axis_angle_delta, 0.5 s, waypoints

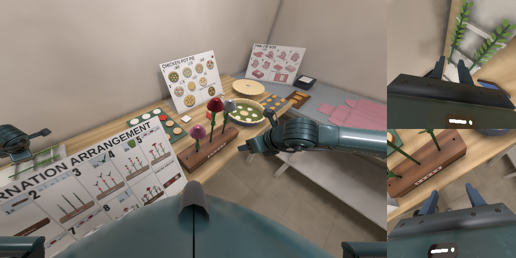R 419 -217 120, 47 17 -86, 35 -94 0, 66. L 412 713 62, 16 62 -77, -64 -53 -56, 32. Base. Head 0 46. Camera 110 0 533, 70 0 -72, 0 -100 0

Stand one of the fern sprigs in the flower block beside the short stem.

right position: 0.0 0.0 0.0
left position: 0.7 3.2 -3.7; rotation: 0.07 0.14 -0.99 0.4; gripper: 1.4
base: 0.0 0.0 0.0
